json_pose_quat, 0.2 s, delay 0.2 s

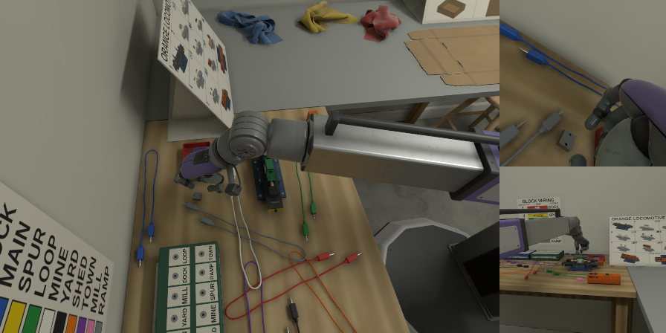R 866 -216 36, -1 0 -100, 96 -29 0, 13, tips 17 25 104, 18 70 105, 6 36 86, -9 31 78, -18 32 70. Base. Camera 804 128 625, -8 -55 -83, -99 14 0
{"arm": {"position": [0.866, -0.216, 0.036], "rotation": [0.001, -0.804, -0.594, 0.003], "gripper": 0.013, "thumb": [0.017, 0.025, 0.104], "index": [0.018, 0.070, 0.105], "middle": [0.006, 0.036, 0.086], "ring": [-0.009, 0.031, 0.078], "little": [-0.018, 0.032, 0.070]}, "base": [0.000, 0.000, 0.000]}

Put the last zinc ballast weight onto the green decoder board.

{"arm": {"position": [0.869, -0.215, 0.024], "rotation": [-0.001, -0.806, -0.592, 0.001]}}
